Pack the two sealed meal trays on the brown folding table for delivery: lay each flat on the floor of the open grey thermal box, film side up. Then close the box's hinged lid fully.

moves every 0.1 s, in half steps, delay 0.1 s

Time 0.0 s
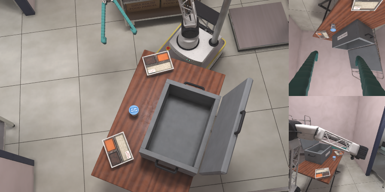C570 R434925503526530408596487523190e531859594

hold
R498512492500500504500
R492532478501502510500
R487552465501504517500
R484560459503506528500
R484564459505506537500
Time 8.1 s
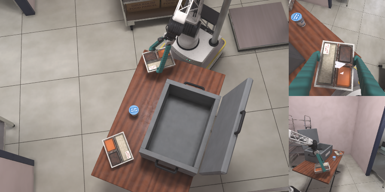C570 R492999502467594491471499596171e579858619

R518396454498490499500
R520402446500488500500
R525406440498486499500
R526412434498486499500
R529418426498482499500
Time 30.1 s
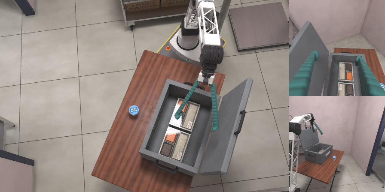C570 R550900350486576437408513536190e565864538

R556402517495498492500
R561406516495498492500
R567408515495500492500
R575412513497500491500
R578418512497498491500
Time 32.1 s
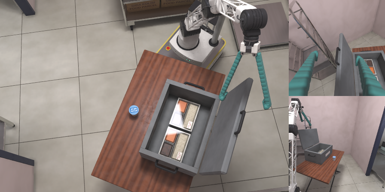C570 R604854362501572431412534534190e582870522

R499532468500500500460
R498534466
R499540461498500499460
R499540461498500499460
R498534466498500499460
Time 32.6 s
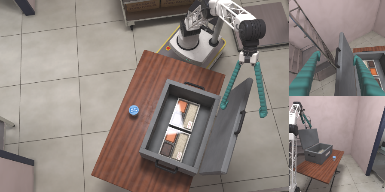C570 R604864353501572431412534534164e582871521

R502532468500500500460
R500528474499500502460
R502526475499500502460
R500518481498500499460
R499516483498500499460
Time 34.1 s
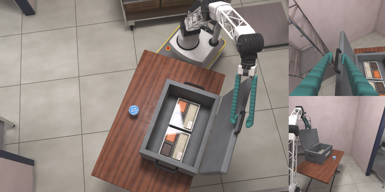C570 R604874343501572431412534534047e581872518

R499498502500500500460
R500500500500500500464
R500500500500500500500
hold
hold
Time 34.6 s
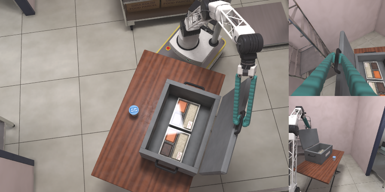C570 R604874343501572431412534534016e581871519

hold
hold
hold
R490496505
R474492511
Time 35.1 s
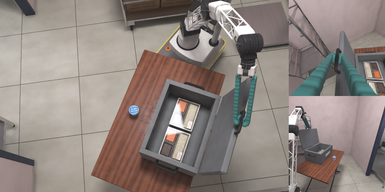C570 R604874343502572431412534534015e581871520

R450488522
R427486532500500500500
R408488539499500497500
R396492543499500494500
R390498546497502493500
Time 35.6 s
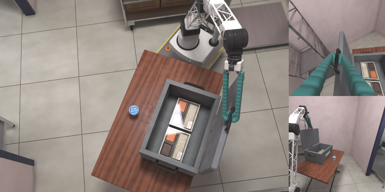C570 R588871349504571430413538533015e574867529

R387504546495502492500
R390512546497502491500
R390518546499502490500
R393526545499502490500
R394532543498502492500
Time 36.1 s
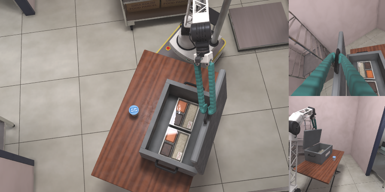C570 R559874360513567427419549530015e562860550

R396538543497502493500
R399544542498502492500
R402550541498504492500
R405556541500502493500
R408562539500502493500
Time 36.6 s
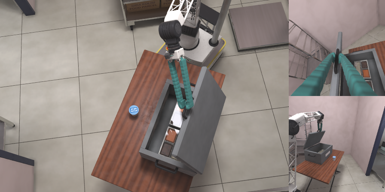C570 R530886371521559422426561527015e556857567

R412568536501502491500
R418572535500502493500
R421578534500502493500
R424584532501502491500
R428588530501502491500
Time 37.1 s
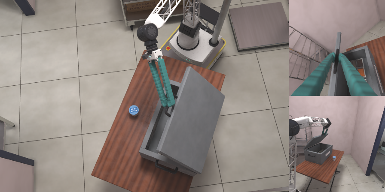C570 R509902379527554420433570524015e552857570

R434592529501500491500
R438594526499500490500
R443598525499500490500
R449602524499500490500
R454604520501500491500
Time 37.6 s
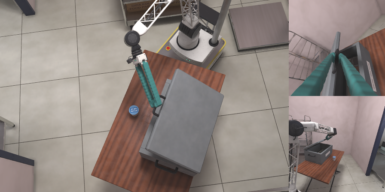C570 R492926386532546418442578521015e544858567

R460604517501500491500
R467602514501500491500
R472596513501498491500
R479590510502498494500
R485582509500500496500
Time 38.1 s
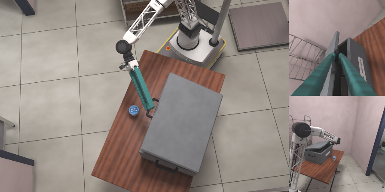C570 R482952390537540416450585518015e532862560

R488574507499500497500
R491568506504498498500
R494560506
R498550503502500501500
R498542503
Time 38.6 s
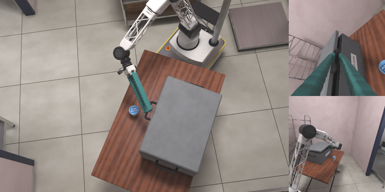C570 R479970391539537416454587517015e521865553

R499534502
R501526503
R501518503
R502508501
R502506501
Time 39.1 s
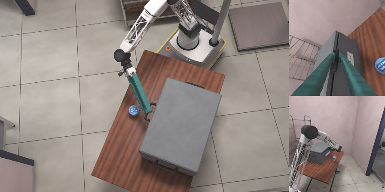C570 R478978391539537416454587517015e518867550

hold
hold
R500500500500500500500
hold
hold
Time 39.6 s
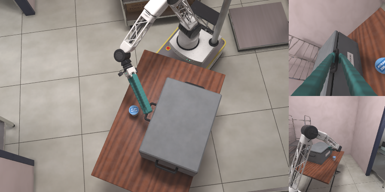C570 R478978391539537416454587517015e518867550

hold
R500500500500500500521
hold
hold
hold
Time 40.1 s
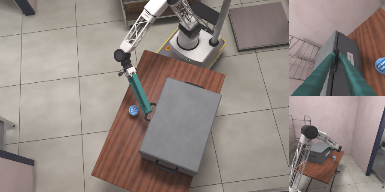C570 R478978391539537416454587517015e518867550

hold
hold
hold
hold
hold
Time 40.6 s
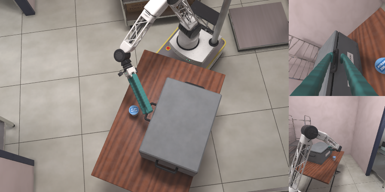C570 R478978391539537416454587517036e518867550

hold
R493496519502500501540
R484488540502500501540
R475470560502500501540
R469454566502500501540
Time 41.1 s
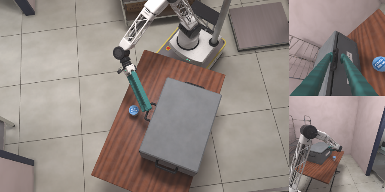C570 R476976396539538416454587518042e519866553

R475430558500498500540
R483416537500498500540
R490410520500500500540
R495416511500500500540
R498430503500500500540
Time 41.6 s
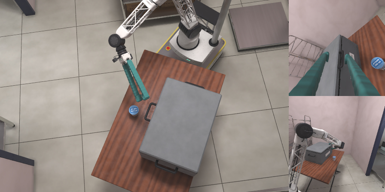C570 R471956407538539416453586518086e525862563

R499442502498500499540
R500460500498500499540
R500476500498500499540
R500488500498500499540
R500496500498500499540
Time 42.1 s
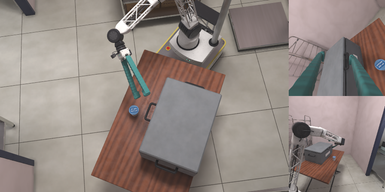C570 R470945408538539416453586519136e529861566

R500500500498500499540
R500500500500500500540
R500500500500500500536
hold
hold
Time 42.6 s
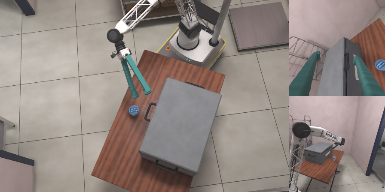C570 R470945408539539416453587518176e529861566

hold
hold
hold
hold
hold
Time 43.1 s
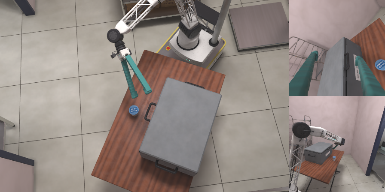C570 R470945408539538416453587518190e529861566

hold
hold
hold
hold
hold
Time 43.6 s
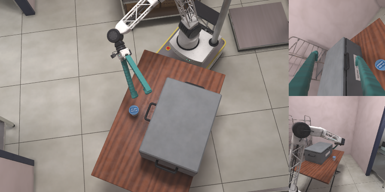C570 R470945408539538416453587518190e529861566

hold
hold
hold
hold
hold
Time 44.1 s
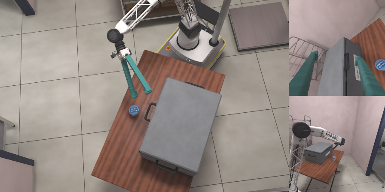C570 R470945408539538416453587518190e529861566

done
